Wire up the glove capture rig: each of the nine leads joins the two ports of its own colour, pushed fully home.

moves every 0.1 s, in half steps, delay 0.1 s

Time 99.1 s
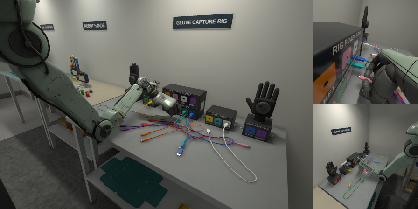C524 R527609464539589522573484433000t522543628i525567631m508555575r486552567e435595402

R515500516496492504500
R515500516497492503500
R512500516
R508500512
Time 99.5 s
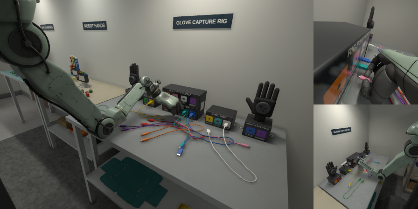C524 R530609467536591522577484438000t522543628i525567631m508555575r486552567e437593404

R504500507
hold
R503500503t503511496i502489493
Rt503513494i502487491
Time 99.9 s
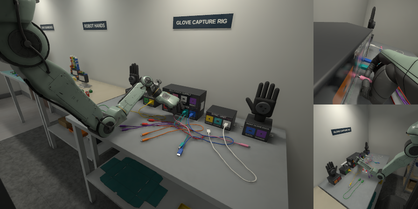C524 R531609468536591522576484437000t522543628i525567631m508555575r486552567e438593405

Rt504515493i503485490
Rt504517491i502482487
Rt504519490i502480486
hold
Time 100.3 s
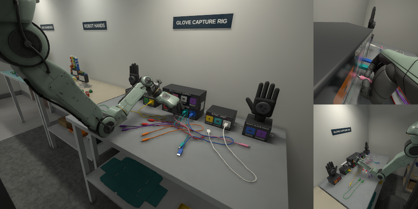C524 R531609469536591522577484438000t522543628i525567631m508555575r486552567e438593405

R501498501t505523487i505478483
Rt505524486i506477482
hold
hold
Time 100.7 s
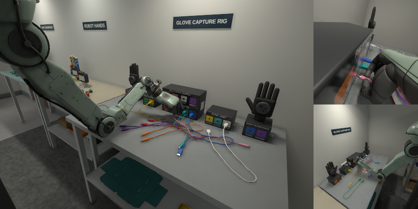C524 R531609469536591522577484438000t522544628i525567631m508555575r486552567e438593405

Ri506476482
R504496502
R505496506500502500500
R507496510500506500500
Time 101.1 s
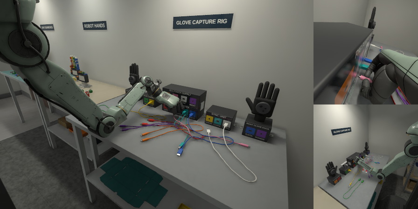C524 R531609469536591522577484438000t522543628i525567631m508555575r486552567e438592405

R509496513500508500500
R509496516500510500500
R510496518500510500500
R512498516500508500500
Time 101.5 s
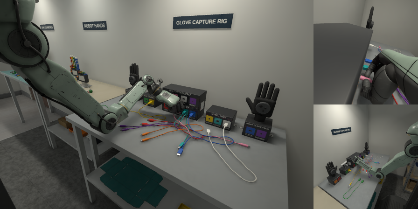C524 R532609470537591519572484433000t521544628i525567631m508555575r486552567e440590409

R509498516t506524485i506476483
R508498515501502499500
hold
R509500513
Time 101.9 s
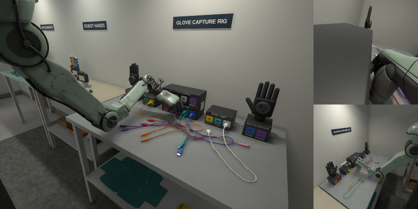C524 R532608471538591518570484431000t519544628i524567632m508555575r486552567e441589411

hold
R508500512t505516491i504483489
R505500509t501504498i501496498
R503500506t500499500i500501500
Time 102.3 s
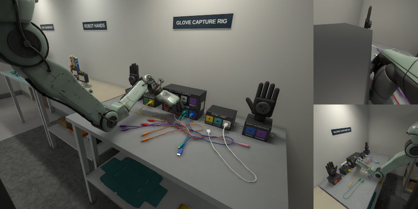C524 R532608471538591518570484431000t519544628i524567632m508555575r486552567e441589411

R500500500
R497502497t501498500
Rt500498500i500501500
Rt500495500i499503500
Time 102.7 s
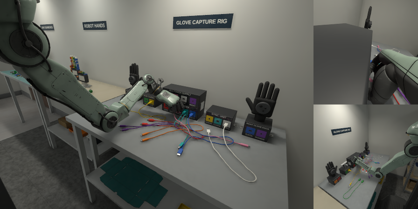C524 R532608471538591518570484431000t519543628i524569632m508555575r486552567e441589410

Rt501494500i499508499m500499505r500498504
Rt502496501m500499507r500499506
Rt503499501i500504499m500500507r500499506
Ri500502500m500500507r500499507
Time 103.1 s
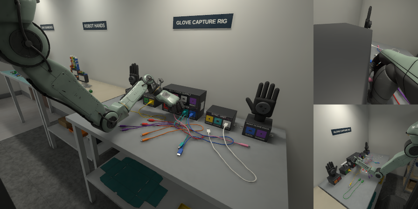C524 R532609471538591518570484431008t520537628i524575630m508554581r486550572e440589410

Rm500499506r500499506
R499494496m500499505r500499505
R499484490i499500500m500499504r500499503
R505472479500496500500i500499500
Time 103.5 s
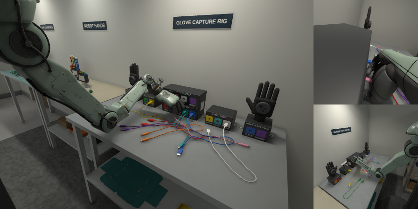C524 R532608470538591518570484431008t522538629i524577630m508553588r487549579e440589410

R515462463500490503500i500498500
R530456441501484504500
R545454422503480506500
R560462408502474509500
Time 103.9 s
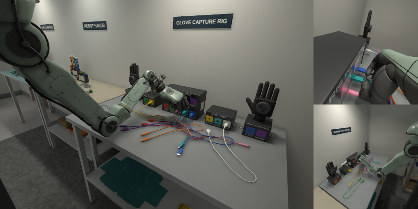C524 R536599460534591522577486437007t522538629i524575631m508552590r487548580e442591405

R569476397502470509500
R572492395501470507500
R571504396501470507500
R568522402500472508500
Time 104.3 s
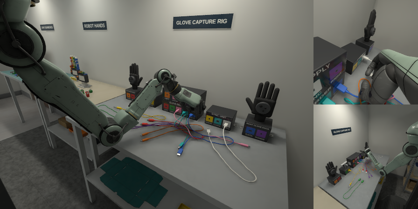C524 R551595438522593529590493456006t522538629i524575630m508552590r487548580e450594392

R563536406500474508500
R552542423500478506500
R537544445500484503500
R520536469500492500500
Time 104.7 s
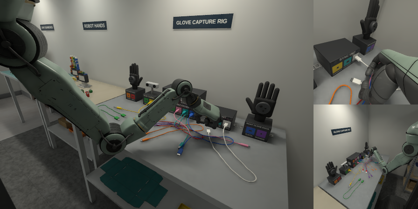C524 R563602419511594533597498474006t522538629i524575631m508552590r487548580e456593380

R509526486500496500500
R504514496
hold
hold
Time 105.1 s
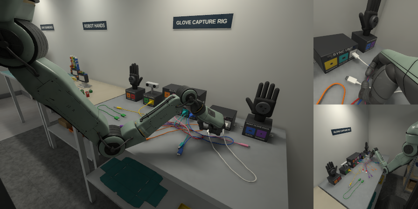C524 R565607416509594533597498477006t522538629i524575631m508552590r487548580e457594377

hold
R500504508t500496500i499504500
R503510516t500495500i499505500
R506518524
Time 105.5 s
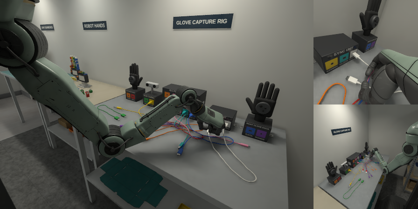C524 R566608417510594533597498477009t522536629i523577631m508552590r487548580e456594377

R507522532500498500500i500502500
R505524530
R503524521
R501524513
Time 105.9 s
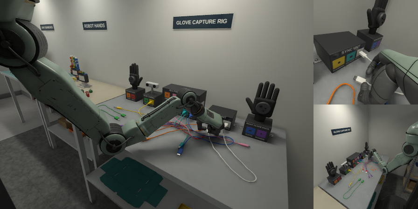C524 R567613424509594533598498478014t522533629i523580631m508552590r487548580e457593379

R500520506
R500514503
R501510501
hold
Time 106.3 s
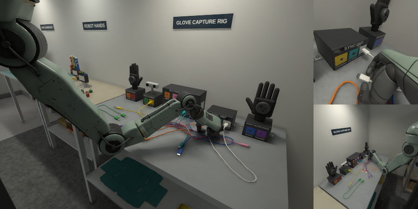C524 R567617425509594533598498478014t522533629i523580631m508552590r487548580e456594380

hold
Rt500503500i500496500
Rt500505500i500495500
Ri500495500
Ri501495500
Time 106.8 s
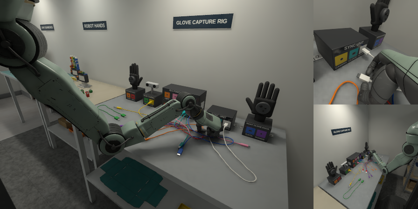C524 R567617425509594533598498478011t522535628i523577631m508552590r487548580e456594380

Ri501495500
Ri501495500
Rt500502500i501495500
Rt500501499i500497498m500500499
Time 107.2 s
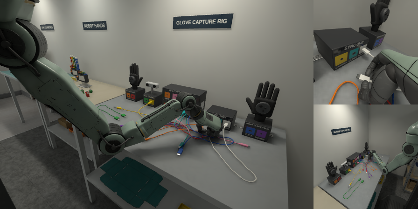C524 R567617425509594533597498478005t522538628i524572631m508552590r487548580e456594380

Rt501507497i501492496m500500497r500501497
Rt501512495i502488493m500499496r500500496
Rm500500496
Rt501513495i502487493m500500496r500500497
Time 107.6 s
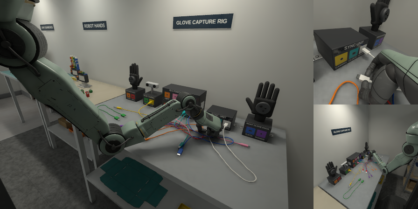C524 R567617425509594533597498478004t523538628i524570630m508552587r487549577e456594380

Rm500500496r500500497
Rm500500496r500500497
Rt501513495i503487493m500500496r500501497
R500498500t502520491i504481489m500500496r500501497
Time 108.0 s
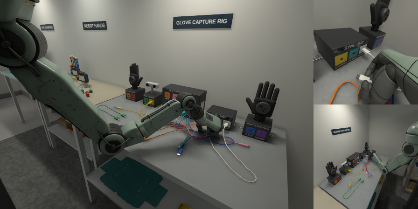C524 R567617425509594533598498478003t523539628i524570631m508552582r487549573e456594380

R499490499t503525487i505477485m500500496r500501497
R496474501500502500500t503523487m500501497r500501497
R488456505500504500500t503520490i504480488m500501497r500501497
R476440516500508500500t502516493i503484491m500501497r500501497
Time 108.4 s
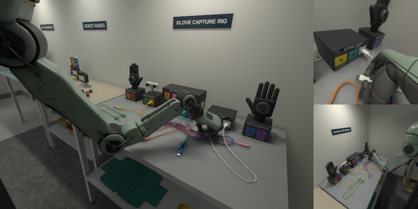C524 R567614425509594533597498477003t522539628i525570631m508552577r487550570e456594380

R460428528500512500500t501512495i502487493m500501498
R442428544500518500500t502515493i503485491r500502499
R423438561500526500500t502517492i502482489r500501500
R411452572497532500500t503520490i504480487m500500501
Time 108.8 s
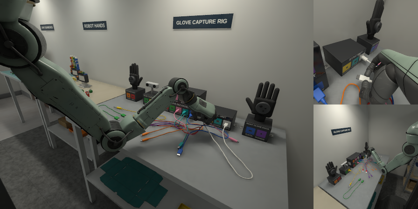C524 R559600431513594532595498468003t521540629i524570632m508554575r486551567e455593385

R404466578497534500500t503522488i502478485
R411476580500532500500t504524486i503476483
R425478575500528500500t505525486i505475482
R448480565499520501500
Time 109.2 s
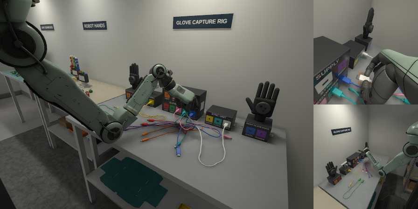C524 R539592447522594528584497446003t521540628i525570632m508554575r486552567e448592398

R472486552499514501500
R491492538500508503500
R502498523t504524486i505476483
R507500510t504521488i505478485
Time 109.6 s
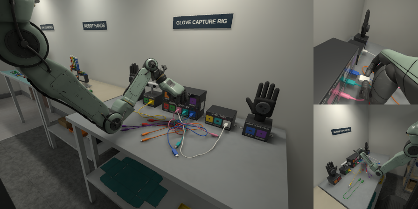C524 R532589458525594524577496436003t521540629i524570632m508554575r486552567e447588407

Rt504517491i504482488m500501498r500501499
Rt503513493i503485491
Rt503512494i503487492m500500499
Rm500500501
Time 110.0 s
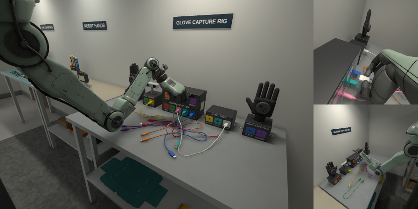C524 R533589459524594524577497436004t522540629i525570632m508555574r486553566e448587408

hold
Rm500500501r500499501
hold
R504498504503500503500
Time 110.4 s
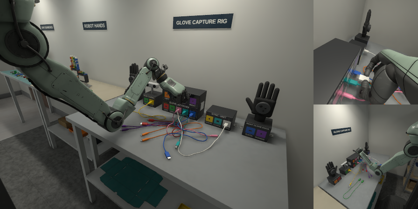C524 R533589459524594525577497436004t523539628i526570632m508555575r486553566e448587408

R509498510505500506500
R513500515507500510500
R515502516508500512500
R512498516505500509500
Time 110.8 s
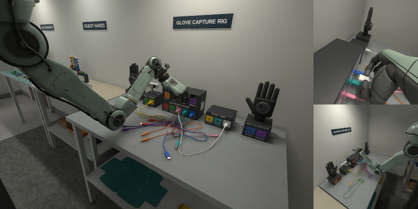C524 R534589461520594528577503436004t523539628i526570632m508554575r487552567e450585409

R508498512
R505498509
R505500509t503515493i501485491
Rt504517492i502482489
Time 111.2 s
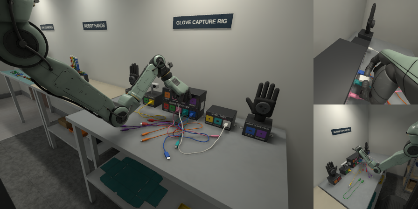C524 R536588464516594530577507436003t522540628i526570632m508554575r487552567e453582411

Rt505519490i503480487
Rt506522488i505478485
Rt506524487i506476484
R503502506501500501500t506525486i506475483
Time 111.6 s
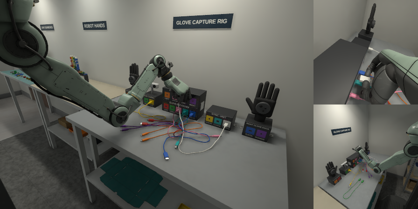C524 R536588464516594530577507436004t521540628i524570632m508554575r487552567e453582411

R503502506505496506500i506475482
R504500507511494512500
R502500509508496509500
R501500507501498501500
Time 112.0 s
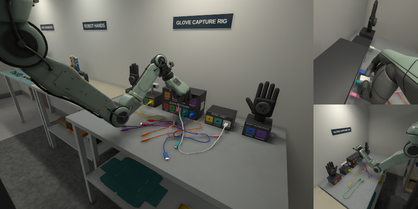C524 R536588464511593534578513438004t521540628i524570632m508554575r487552567e455582410

R502500509489504488500
R504502507479510476500
R504502507483510481500
R504502507493504493500
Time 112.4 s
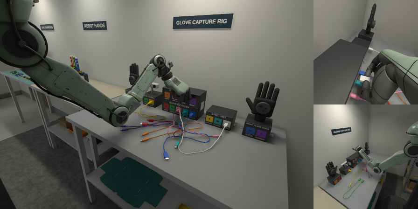C524 R536588464519594528576504436004t520540628i524570632m508554575r487552567e452583412

R504502507504498504500
R504502507511494512500
R504500507508496509500
R501500507503498503500
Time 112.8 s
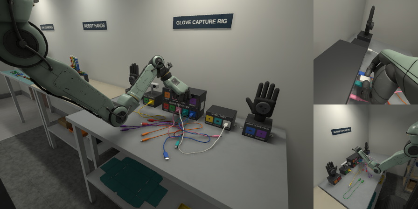C524 R536588464518594529576505436004t520540628i524570632m508554575r487552567e453583411

R501500507
hold
hold
R500500503
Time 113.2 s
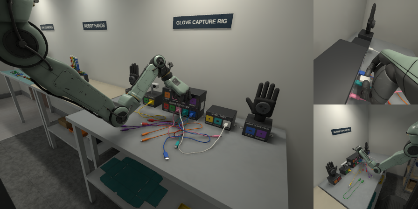C524 R536588464516594530577507436004t520540628i524570632m508554575r487552567e453583411

R497500500
R493502493
R487502485
R488500484t506523488i505478485
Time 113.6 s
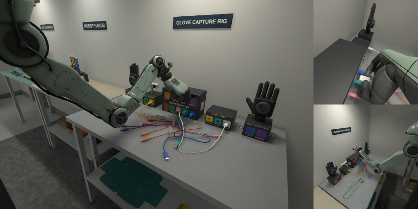C524 R535589463516594530577507437004t521539629i524570632m508554575r487552567e453583410

R492498488t505519491i504481488m500500499r500501498
R496500493t503514493i503485491m500501498
Rt502512494i502487492m500500499r500501499
R500500500r500500501
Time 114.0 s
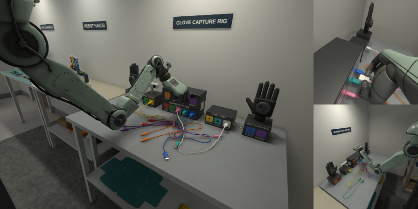C524 R534588461516594530577507437004t524539629i524570632m508555574r486552566e451585409

hold
Rm500500501
hold
hold
R503498506499496496500
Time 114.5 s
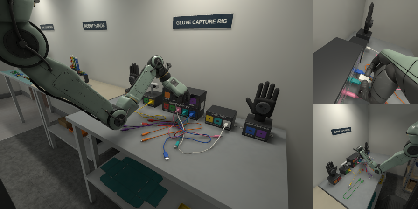C524 R534588461516594530577507436004t524539629i524569631m508555575r486553567e451585409

R505496512498492489500
R508498515498492489500
R511498515499496493500
R509498513500498497500
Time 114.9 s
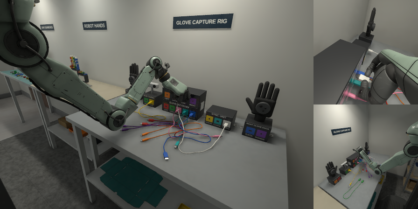C524 R535588463520593530580502440004t524539629i524569631m508555575r486553567e450586409

R505500509
R504500507t502515493i503485491m500499501r500499501
Rt503518492i504483490
Rt503520490i504480488
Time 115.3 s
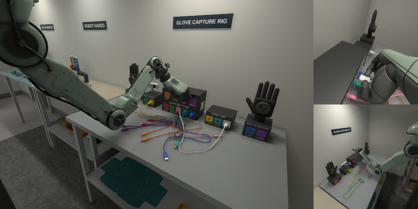C524 R536588464521593530580501441004t523539629i524570631m508554575r487552567e450585409

Rt504523488i505478486
Rt505526485i506475483
R502502509505496506500
R501502510509492513500
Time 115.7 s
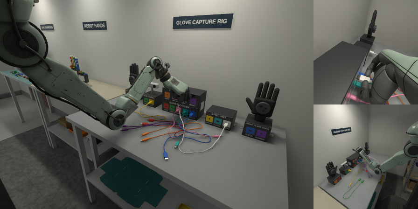C524 R536588464522593530580501440004t522539629i524570632m508554576r487552568e450585409

R501500510507494510500
R502500509501498501500
R502502509491506487500
R502502509481512476500
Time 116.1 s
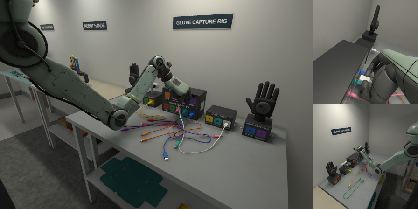C524 R536588464516593535582508443004t522539629i524570632m508554576r487552568e452585408

R502502509485508481500
R503502506
R501500504504496504500
R500500503509494513500
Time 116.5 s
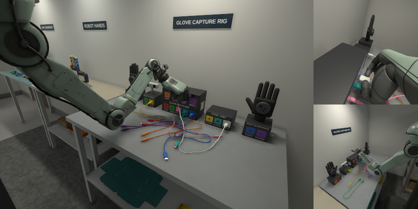C524 R537588464529592525579493439003t522539629i524570632m508554576r487552568e448586410

R500500503507496510500
hold
hold
hold
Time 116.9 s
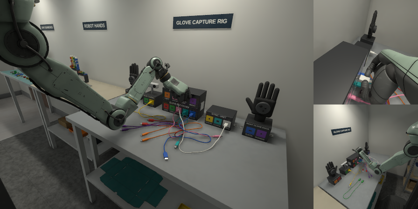C524 R537588465522593530580500440003t523539629i524570632m508554576r487552568e450585409

hold
hold
R501500507501502501500
R504500510501506501500
R506500516500508500500
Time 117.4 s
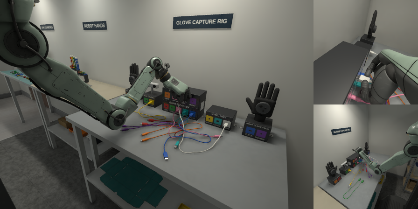C524 R537588465522593530580500440003t523539629i524570632m508554576r487552568e450585410

R506500522500510500500
R506500522500508500500
R507502520500506500500
R505502517
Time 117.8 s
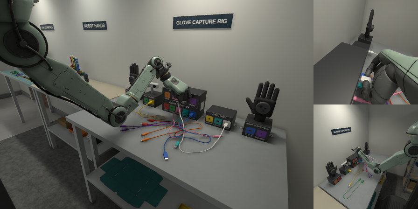C524 R538588466524593528575500434003t520540628i524570632m508554576r487552568e451583412

hold
hold
R500502508t503513494i503485492
R498502504t499500500i500499500
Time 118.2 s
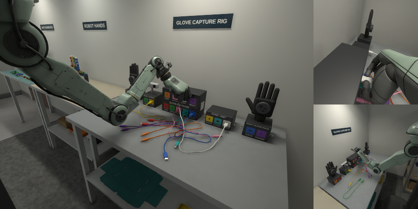C524 R538588467525593528574500433003t520540628i524570632m508554576r487552568e452582413

R497502503t500499500i500501500
R497502500
Rt501498500i500500499
Ri500500499
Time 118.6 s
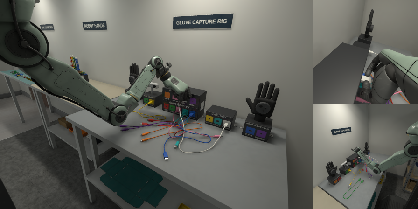C524 R538588467525593528575500434005t520539628i524573633m508554576r487552568e451582413

Rt500495500i499504499m500500501r500500501
Rt501495500i499507498m500499506r500498505
R499500499t501497500m500498509r500497508
Rt502500500i500502499m500498509r500497508
